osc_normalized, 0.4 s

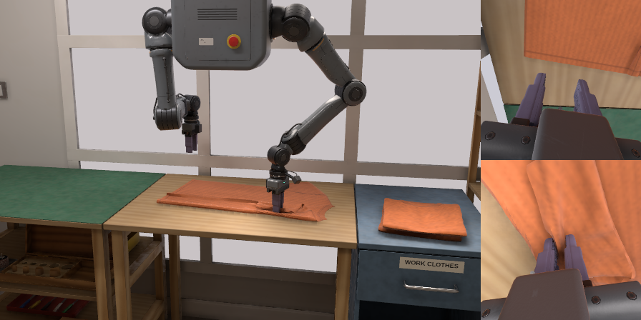R 73 -193 822, 0 0 -100, 93 -36 0, 14. L 372 236 972, 0 0 -100, -99 15 0, 40. Base. Camera -1789 -406 1478, 95 18 -24, 19 -98 0

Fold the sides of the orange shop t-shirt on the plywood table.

[-0.001, -0.001, 0.031, 0.000, 0.000, 0.000, 0.76, 0.000, 0.000, 0.000, 0.000, 0.000, 0.000, 0.15, 0.000, 0.000, 0.000]
